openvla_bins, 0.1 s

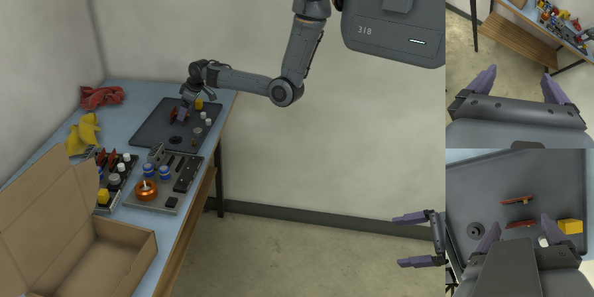R -153 -151 1654, -33 68 65, 28 -59 76, 87. L 422 220 961, -79 27 56, 13 -80 58, 94. Base. Camera 921, -4 -80 -60

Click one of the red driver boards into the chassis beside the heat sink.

128 129 129 127 128 128 129 128 128 128 128 128 128 255 128 128 128
